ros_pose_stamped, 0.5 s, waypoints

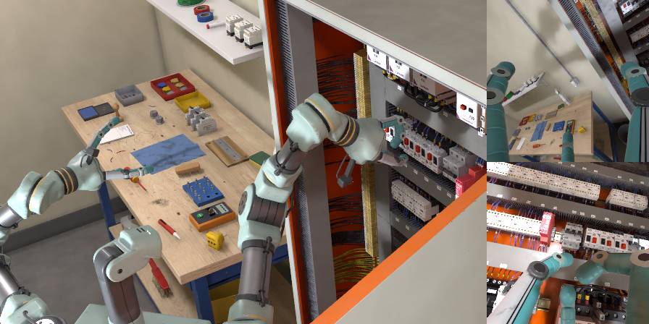R 464 -444 1592, 52 -57 -63, 83 51 22, 9, tips 0 0 146, 16 9 108, -16 9 108. L 455 194 1558, 88 -48 -7, -48 -87 -13, 142, tips 0 82 147, 71 -41 147, -71 -41 147. Camera -959 -713 2452, 79 35 -50, 33 -94 -12
right_pose: {position: {x: 0.4643, y: -0.4439, z: 1.5925}, orientation: {x: 0.480, y: 0.764, z: -0.114, w: 0.414}}
right_gripper: {position: 0.0093}
right_thumb: {thumb_x: 0.0000, thumb_y: -0.0002, thumb_z: 0.1463}
right_index: {index_x: 0.0165, index_y: 0.0094, index_z: 0.1081}
right_middle: {middle_x: -0.0162, middle_y: 0.0094, middle_z: 0.1082}
left_pose: {position: {x: 0.4548, y: 0.1937, z: 1.5577}, orientation: {x: 0.695, y: -0.228, z: 0.670, w: 0.124}}
left_gripper: {position: 0.1421}
left_thumb: {thumb_x: 0.0000, thumb_y: 0.0820, thumb_z: 0.1466}
left_index: {index_x: 0.0711, index_y: -0.0411, index_z: 0.1465}
left_middle: {middle_x: -0.0711, middle_y: -0.0410, middle_z: 0.1465}

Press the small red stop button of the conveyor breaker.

right_pose: {position: {x: 0.5466, y: -0.4055, z: 1.5533}, orientation: {x: 0.492, y: 0.643, z: -0.223, w: 0.543}}
right_gripper: {position: 0.0094}
right_index: {index_x: 0.0166, index_y: 0.0094, index_z: 0.1083}
right_middle: {middle_x: -0.0156, middle_y: 0.0088, middle_z: 0.1089}
left_pose: {position: {x: 0.4541, y: 0.1938, z: 1.5576}, orientation: {x: 0.695, y: -0.228, z: 0.671, w: 0.123}}
